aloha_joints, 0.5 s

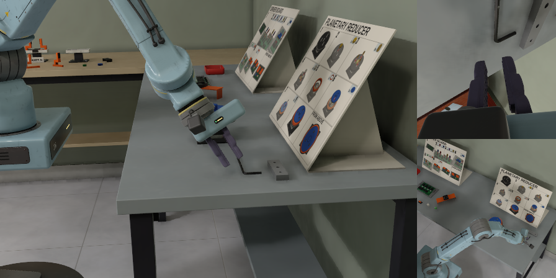R joints 43 46 8 101 -47 -1 -87, 574 -373 33, 50 -26 -82, 86 16 48, 18. Torso joints 416. Camera 469 -1267 349, 8 95 -29, 100 -9 -2
[0.757, 0.806, 0.142, 1.764, -0.812, -0.026, -1.527, 0.25, 0.416]

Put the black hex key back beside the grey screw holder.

[0.866, 0.777, 0.357, 1.642, -0.734, 0.443, -1.793, 0.42, 0.416]
